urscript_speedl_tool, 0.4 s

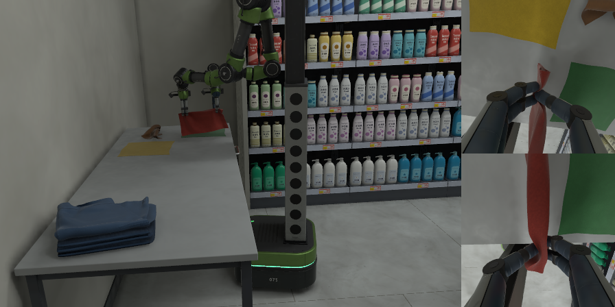R -102 473 2385, 0 100 1, -13 -1 99, 0, tips 0 -6 141, 12 9 145, -12 9 145. L -288 476 2361, 1 100 -1, -12 1 99, 0, tips 0 4 140, 12 -7 144, -12 -7 144. Base. Camera 1452, -1 30 95, 100 4 0

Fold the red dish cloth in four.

speedl(in_tool([0.004, -0.019, 0.007, 0.00, 0.00, 0.02]), a=5) # right
rq_move(255) # right
set_thumb([0.000, 0.000, 0.000]) # right
set_index([0.000, 0.000, 0.000]) # right
set_middle([0.000, 0.000, 0.000]) # right
speedl(in_tool([0.005, -0.010, 0.005, -0.03, 0.01, 0.02]), a=5) # left
rq_move(255) # left
set_thumb([0.000, 0.000, 0.000]) # left
set_index([0.000, 0.000, 0.000]) # left
set_middle([0.000, 0.000, 0.000]) # left
set_base([0.000, 0.000, 0.000])
